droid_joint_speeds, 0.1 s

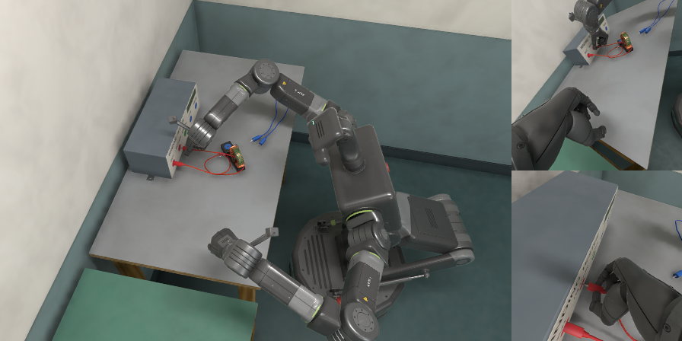R joints 142 24 -113 81 -88 100 -13, 662 -202 854, 45 10 -89, -30 -92 -25, 1, tips 16 35 106, 18 56 108, 6 45 62, -10 43 56, -22 42 51. L joints 156 60 -110 96 -48 74 160, 519 237 941, -9 -6 -99, -54 84 0, 12, tips 15 -28 124, 15 -66 126, 6 -44 74, -10 -40 66, -21 -39 60. Torso joints 71. Base. Camera 501 745 2056, -5 -57 -82, -100 8 1

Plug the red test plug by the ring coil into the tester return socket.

[-0.03, -0.04, 0.00, -0.13, -0.02, -0.02, -0.09, 1.00, 0.000, 0.000, 0.000, 0.000, 0.000, 0.000, 0.000, 0.000, 0.000, 0.000, 0.000, 0.000, 0.000, 0.000, 0.000, 0.00, 0.00, 0.00, -0.01, 0.00, 0.00, 0.00, 0.88, 0.000, 0.000, 0.000, 0.000, 0.000, 0.000, 0.000, 0.000, 0.000, 0.000, 0.000, 0.000, 0.000, 0.000, 0.000, 0.000, 0.000, 0.000, 0.00]
